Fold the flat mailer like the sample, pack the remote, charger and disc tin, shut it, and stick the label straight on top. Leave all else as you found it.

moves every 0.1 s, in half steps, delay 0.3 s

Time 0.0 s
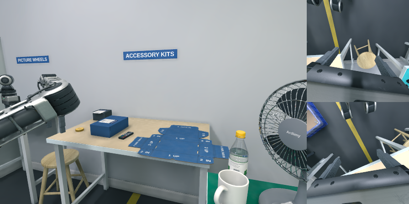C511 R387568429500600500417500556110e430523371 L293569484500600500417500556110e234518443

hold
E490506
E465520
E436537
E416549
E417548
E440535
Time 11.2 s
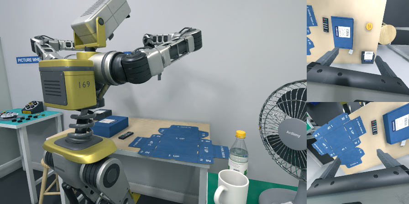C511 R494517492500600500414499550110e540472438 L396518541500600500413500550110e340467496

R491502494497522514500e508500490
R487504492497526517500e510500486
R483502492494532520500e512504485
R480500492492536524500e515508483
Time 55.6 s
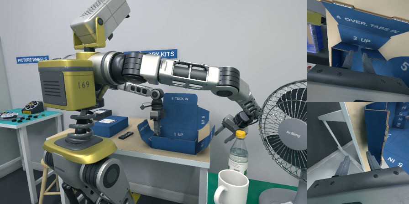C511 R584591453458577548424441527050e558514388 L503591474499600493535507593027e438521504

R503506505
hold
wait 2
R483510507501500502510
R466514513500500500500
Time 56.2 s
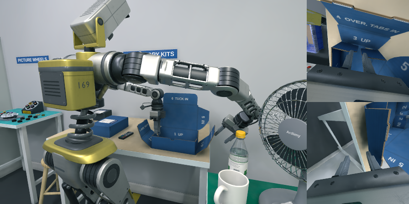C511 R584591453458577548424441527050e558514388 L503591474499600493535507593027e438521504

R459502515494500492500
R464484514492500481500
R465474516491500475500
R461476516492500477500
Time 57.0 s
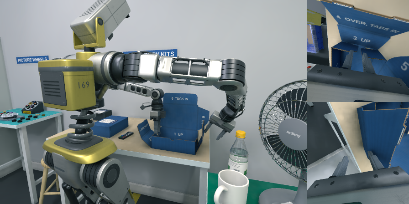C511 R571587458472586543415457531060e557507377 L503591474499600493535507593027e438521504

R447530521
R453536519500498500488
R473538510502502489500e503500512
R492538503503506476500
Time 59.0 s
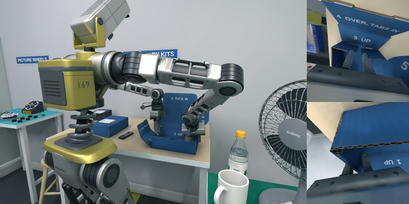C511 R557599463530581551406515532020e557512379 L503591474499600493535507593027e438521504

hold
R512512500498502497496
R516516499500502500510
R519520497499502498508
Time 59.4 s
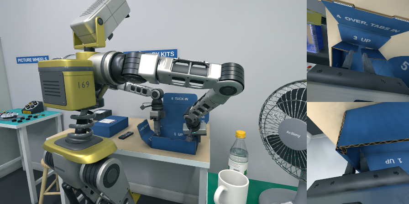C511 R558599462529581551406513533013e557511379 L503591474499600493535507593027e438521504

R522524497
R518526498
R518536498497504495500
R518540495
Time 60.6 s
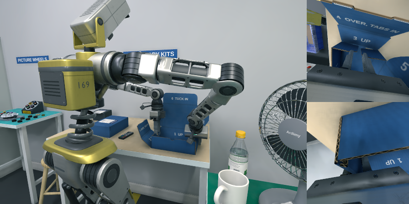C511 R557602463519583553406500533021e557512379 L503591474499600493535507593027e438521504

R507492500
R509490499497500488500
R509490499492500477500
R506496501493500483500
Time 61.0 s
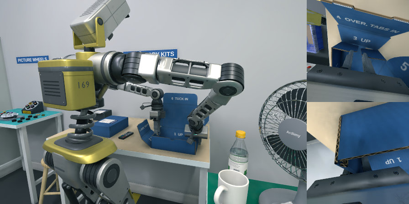C511 R557602463519582553406500533021e557511378 L503591474499600493535507593027e438521504

hold
R504502502
R504502502500502500487
hold
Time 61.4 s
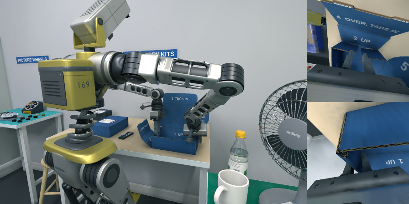C511 R558600462528582551406512533021e557512379 L503591474499600493535507593027e438521504

hold
hold
R507506500497502492500
R507506500496502491497
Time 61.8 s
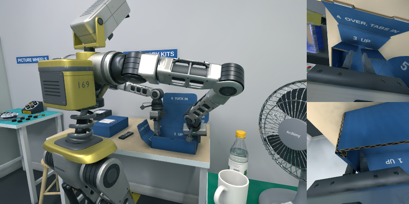C511 R557599462526582551406509533011e557511378 L503591474499600493535507593027e438521504

hold
hold
R522512497495504484500
R534516494494506480511
R538518492
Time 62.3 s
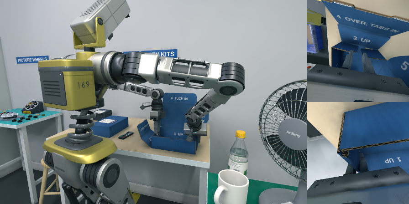C511 R557599462524582552406507533010e557511378 L503591474499600493535507593027e438521504

R541522492
R541534492
R541548492e504516528
R536560493e504522531
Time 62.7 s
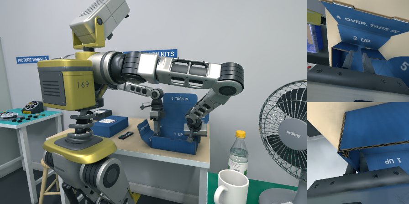C511 R557600462525582552406509532011e557511378 L503591474499600493535507593027e438521504

R529548493495506489500
R517530496499506503500
R506514501504506514500
R502508503504504509500
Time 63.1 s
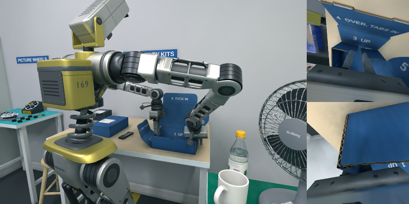C511 R559602462528581552406512532022e557512381 L503591474500600493535506593027e438521504

R505506504504502502500
hold
hold
R505510504502500499485 L494498513
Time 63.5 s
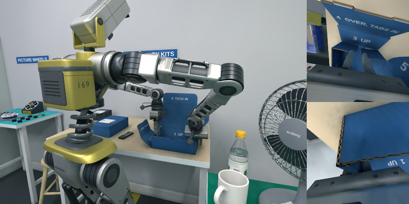C511 R558602462523582552406504535021e557512380 L503591474499600493535507593027e438521504

R506510506 L493470514501498502503
L493448514498488497500e482468527
L488438508494478492503
L487442509493470490500
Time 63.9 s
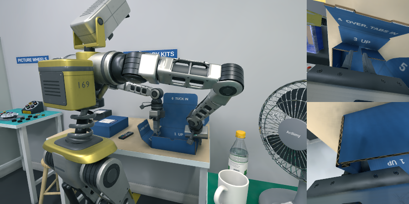C511 R558602463522582552406503535009e557512379 L502588476498600493535507594030e437520506

L485452510491466489500
L481458510490466488500
L477460513490466488505
L474464515490466488500
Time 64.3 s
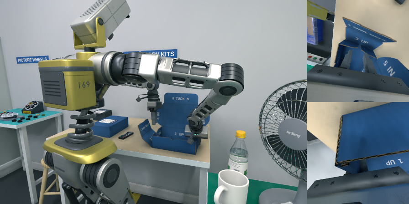C511 R558602463522582553406502535009e557512379 L499576477507599489516510598033e430514513

L471468517490464488503
L466474518491464489500
L464478519491466489503
L460484519490466488500e429498520
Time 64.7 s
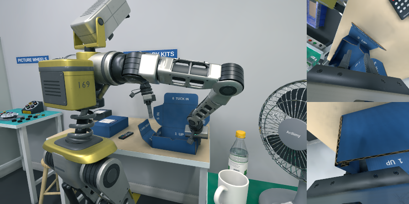C511 R558602463522582553406502535009e557512379 L493568480520597485492517598041e417513520

L458490520490466488503
L457494521490466488500
L458498523490466488503
L458504523491466489500
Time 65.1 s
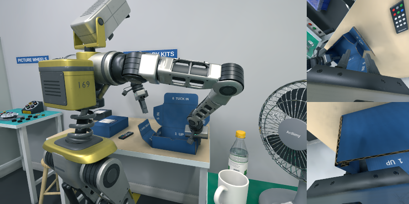C511 R558602463522582553406502535009e557512379 L484563484532593485469525592047e402513524

L459508522491466489500
L462516523490466488500
L467526522490466488500
L475536517490466488500
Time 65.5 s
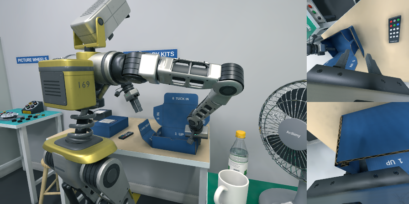C511 R558602463522582553406502535009e557512379 L475564489544589489450535579050e385516525

L484544513491466489500
L495548511491466489500
L503550508490466488500
L508550504491466487500
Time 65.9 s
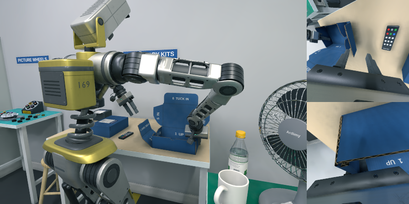C511 R558602463522582553406502535009e557512379 L469570492554584495435545561050e372523521

L511550502492466488500
L516550499491466489500e501550476
L519554500491470489500e507550474
L522558497496482493500e513546477
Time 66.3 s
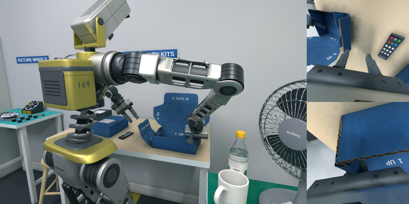C511 R558602463522582553406502535009e557512379 L470581493562579504427555540050e369533516

L524556496e520538482
L518536498e515520490
hold
hold
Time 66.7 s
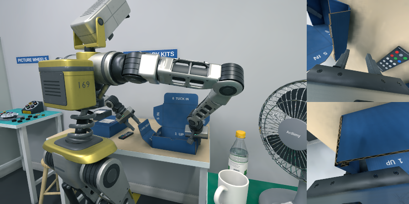C511 R558602463522582553406502535009e557512379 L475592493564576510425560527050e372542512

hold
hold
hold
L500500500
L499500498
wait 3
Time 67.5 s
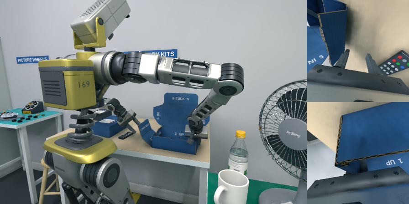C511 R558602463522582553406502535009e557511379 L475594493564576510425560528050e372543511

L531502499500502500510
L555500497501504504500
L553490494503504512500
L536480493509500521500
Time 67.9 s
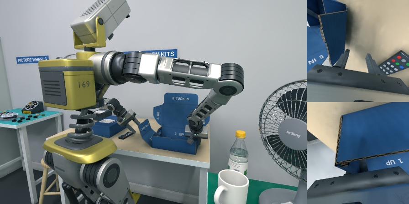C511 R558602463522582553406502535009e557511380 L477594492565576509425560528052e374544511

L528476491509500525500e579484515
L528476491509500525500e581480511
L539478486505500516500e575486501
L552482480e568496491
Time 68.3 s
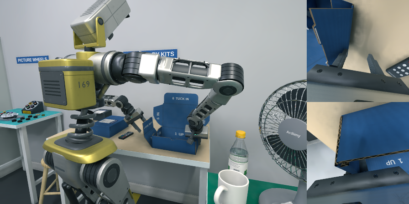C511 R558602463522582553406502535009e557511380 L486590491555583512419549532060e390543514

L559492478e564502484
L559500478e562504481
L556512480
L552520480
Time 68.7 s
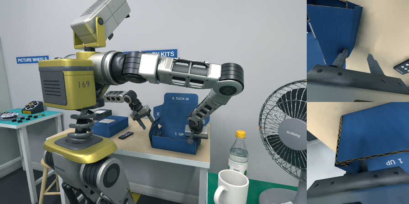C511 R558602463522582553406502535009e557511380 L496587487549586514416542533060e405541512

L547526481
L541532482503500501488
L525534491512498507500
R506510501 L508536497519496514500
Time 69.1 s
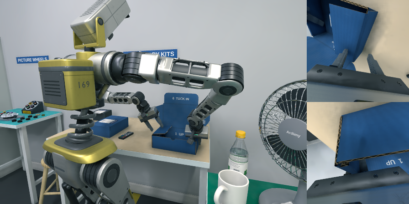C511 R558602463522582553406502535009e557511379 L506590483549586514416543533060e415543508

L500530500523494521500
L498524501525494527496e555488471
L497516502526496528500e557482470
L496516505529498529495
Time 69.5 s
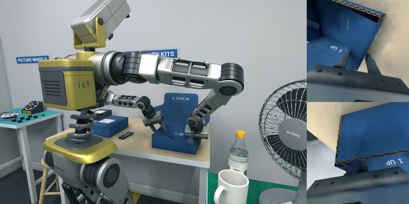C511 R558602463522582553406502535009e557511379 L509596481541587526412531535048e424544502

L493514504529498529500
L493512504528500527497
L492506506528500527500
L492502506525500527500
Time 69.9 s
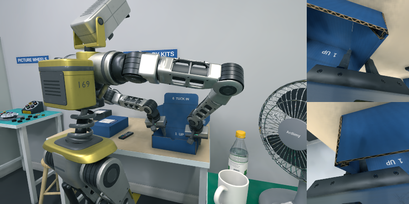C511 R558602463522582553406502535009e557511380 L508598482522587545407505536039e435541494

L490502507515500519500
L490502507507500510487
L487502506
L491502504501500502490
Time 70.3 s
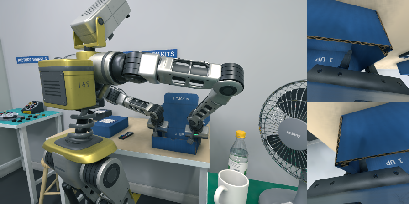C511 R558602463522582553406502535009e557511380 L507599482508581559408483535036e442540487

L492502506499500498490
L494504506499498498490
hold
L494504506502496506500
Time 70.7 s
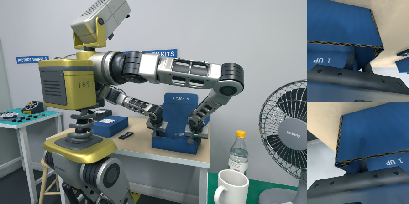C511 R558602463521582553406502535009e557511380 L505599483510581558408485537018e440540489

hold
hold
hold
hold
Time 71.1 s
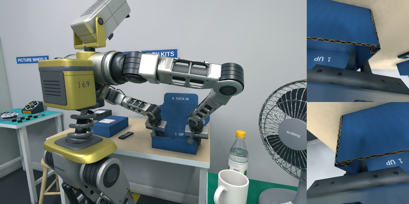C511 R558602463521582553406502535009e557511380 L505599483512581557408488537014e439541490

hold
hold
L489508512
L483514518504494507510
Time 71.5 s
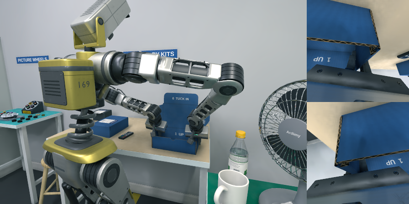C511 R558602463521582553406502535009e557511380 L505599483511581557408487537013e439541490

L480518520503494508508
L480522520e498500504
L484530515
L484544515
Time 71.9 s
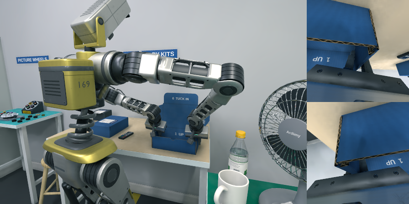C511 R558602463521582553406502534009e557511380 L504600484511581557408487536022e438541491

L481550515
L483546514502496506500
L495528511498496497500
L504508507495496484500
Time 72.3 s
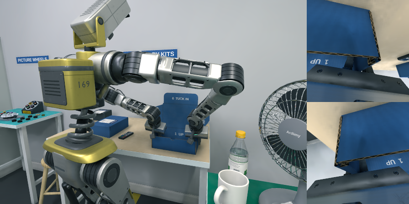C511 R558602463521582553406502535009e557511380 L504602484512581557407488536022e438541490

L506504508497498485500
L504504509
hold
hold
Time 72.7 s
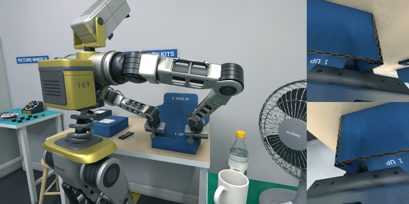C511 R558602463521582553406502535009e557511380 L505602483516583554406496534021e436542492

R509510499 L501506504502500499485
R509510503500504493500 L499506506
R506508513 L493504522
R502508528501508494500 L488502539504500502500
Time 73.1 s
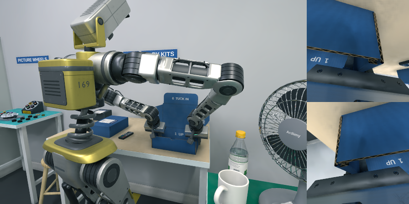C511 R558602463521582553406502534009e557511380 L505602483517583554406497535010e436542492

R498508540 L484502556504502502500
R496508545500510493500 L484502563504504502500e478484536
R494508549500510493500 L483500569505504504500
R493510555500510493500 L482500574505506504500
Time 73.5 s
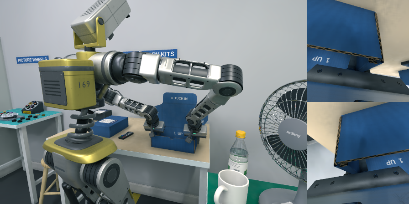C511 R556602468522582552407502536009e558513384 L504602489519583553407499537009e433542496

R491510559500512493500 L478500579505506504500
R490512562500512493500 L477498582504506502500
R491512563500512493500 L477498585504506502500
R491512566500512493500e487522575 L478498586505506504500
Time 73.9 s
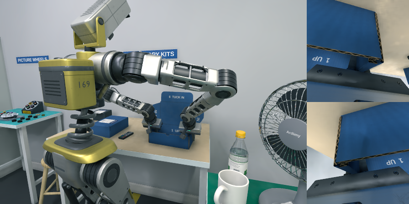C511 R552602480525582551409502541009e558517395 L501602503522582552409498541009e426539505

R492514565500512493500 L478498586503506505500
R492514565500512493500 L478498586505506504500e468478528
R494516559500512493500 L477498582504506502500e472476526
R494516557499512491500 L480498578504506502500
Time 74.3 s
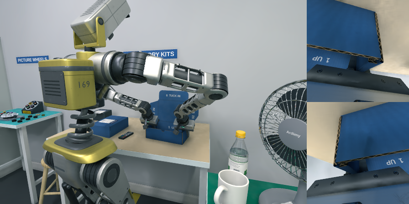C511 R548602494527582550411501545009e556520409 L497602520524583551411498545009e418536511

R495516551499512491500 L481498573504506502500
R498518544499512491500 L482496564504506502500
R501520538 L482498557503506505500
R505522530499510491521 L486500548503504505521
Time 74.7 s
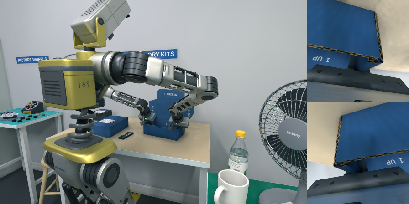C511 R543602507529582549413501549009e552523422 L494602535527583550413499550009e412532516

R509522518 L488502532
hold
hold
hold
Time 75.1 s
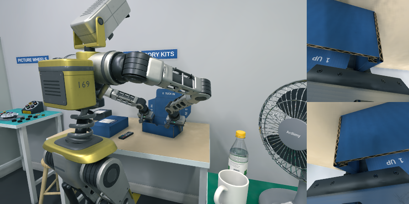C511 R542603513532582547415502553030e548525428 L491602544527582550414497551030e410531517

hold
hold
hold
hold
L504504502
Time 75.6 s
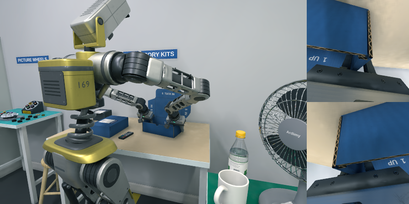C511 R542603513533582546416504553030e548525429 L491602544527582550415496552030e410530517

hold
hold
hold
R501500497 L498484497
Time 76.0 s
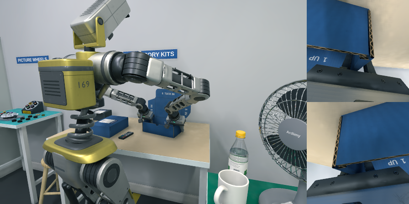C511 R542603513533582546416504553030e548525429 L492602544527582550415496552030e410531517

R498480494501500497500e509486492 L494460492
R497450492499488498500e519464485 L494430494496502501500
R499426491496476501500e526446478 L493412500491504504500
R505420482489468502500 L486402507489504505500
R510422472488464503503 L471408514487504506500e465442523
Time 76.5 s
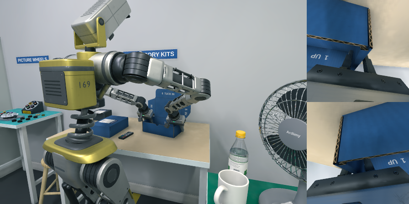C511 R542600513533582546415505553030e550521427 L491597543527583550415496552030e407527520

R517426460488464503500 L441440527487502506500e444456520
R524434449486464504515 L415476539486502504500e423476515
R530446440485464503500 L402500543484504505500e412488508
R533454433487464502513 L400502544487504506506e413486502
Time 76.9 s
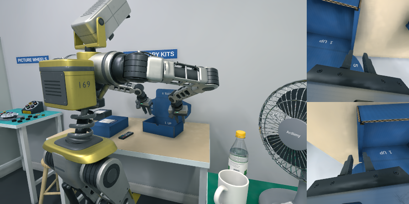C511 R543583508521586547405506531033e556508417 L486577545525587542417498555030e399516524

R534464428487466502500 L400502544487504506500e420486498
R534470428488466503500 L400502544487504506510
R528482441489470502500 L401502546487504506500
R522492457491478501500 L400506544487504506509
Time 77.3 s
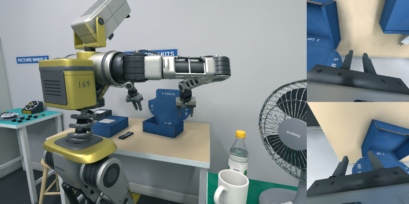C511 R550571495508590542400506505060e560501402 L466576554523592532418500557036e381513525

R513498477 L400512544487504506500
R504500492498496501500 L402518543487504506506
R500500500 L408534542486504507500
L417550538487502506500e487510494
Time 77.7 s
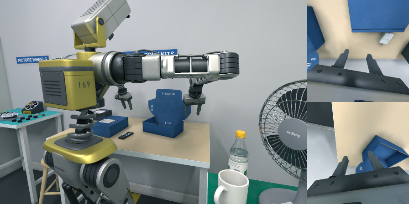C511 R555568483499593536401504486060e560500393 L444576564520595523420503560054e367512522

L444556525489502505500e502512499
L472550511493502504500
L492532503
hold
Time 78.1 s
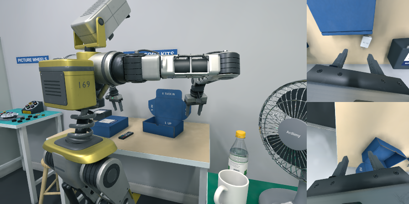C511 R555568483498593536401504485060e560500393 L426584572516598513421505561060e363513521

hold
hold
hold
hold
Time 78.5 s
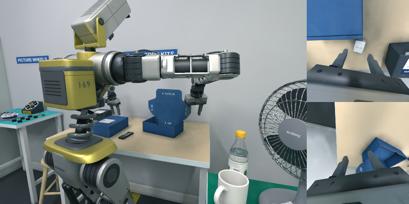C511 R555568483498593536401504485060e560500393 L424590573515598510421505562060e364515521

R499500498 L500498500
hold
L500498500
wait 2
L501520502500502500497
